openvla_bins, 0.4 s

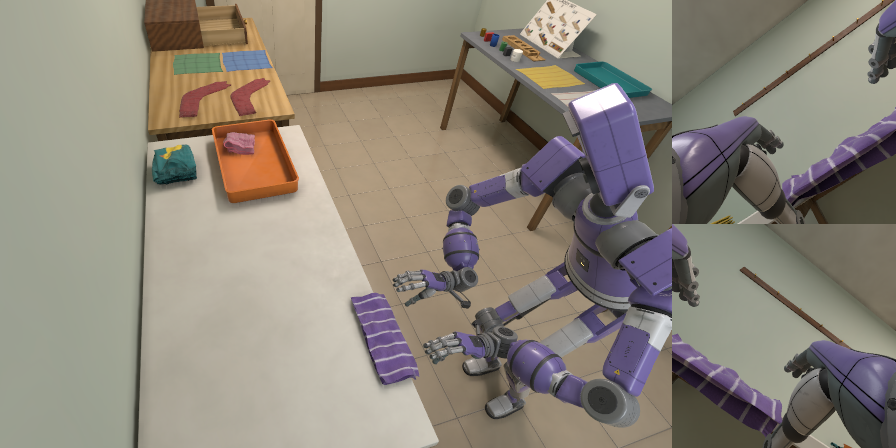R 210 221 1234, -89 45 9, -36 -56 -74, 96, tips 15 -12 123, 21 105 124, 4 106 125, -13 107 121. L 266 358 1103, -89 45 9, 36 57 74, 96, tips 15 13 123, 21 -106 124, 4 -106 126, -13 -107 122. Base. Camera 1034, 5 -70 -71

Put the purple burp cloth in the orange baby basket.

124 134 133 117 101 153 255 128 128 128 128 128 128 128 128 128 128 128 128 124 134 133 117 102 154 255 128 128 128 128 128 128 128 128 128 128 128 128 128 128 128
